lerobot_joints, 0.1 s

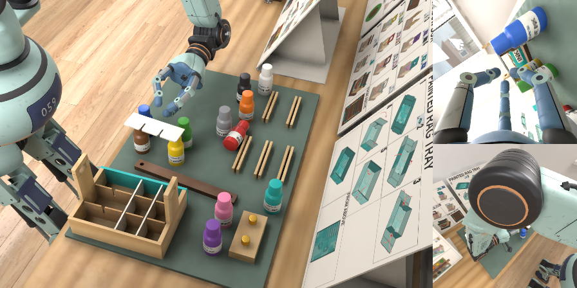R joints -27 56 98 -54 93 47, 369 -8 102, -15 -97 -19, 87 -4 -50, 18, tips 0 -17 146, 15 9 146, -15 9 146. Torso joints 270. Base. Camera 676 -772 821, -17 68 -72, 97 26 2
{"j1.pos": -27.2, "j2.pos": 56.4, "j3.pos": 98.4, "j4.pos": -53.7, "j5.pos": 92.9, "j6.pos": 47.4, "grip.pos": 13, "thumb_x.pos": 0.0, "thumb_y.pos": -17.2, "thumb_z.pos": 146.3, "index_x.pos": 14.8, "index_y.pos": 8.9, "index_z.pos": 146.3, "middle_x.pos": -15.0, "middle_y.pos": 8.5, "middle_z.pos": 146.4, "t1.pos": 269.6, "forward.pos": 0.0, "left.pos": 0.0, "turn_left.pos": 0.0}

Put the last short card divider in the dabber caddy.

{"j1.pos": -25.9, "j2.pos": 56.0, "j3.pos": 99.9, "j4.pos": -54.9, "j5.pos": 91.8, "j6.pos": 47.9, "grip.pos": 13, "thumb_x.pos": 0.0, "thumb_y.pos": -17.3, "thumb_z.pos": 146.4, "index_x.pos": 14.9, "index_y.pos": 9.3, "index_z.pos": 146.1, "middle_x.pos": -15.8, "middle_y.pos": 8.7, "middle_z.pos": 146.1, "t1.pos": 269.5, "forward.pos": 0.1, "left.pos": 0.1, "turn_left.pos": 0.0}
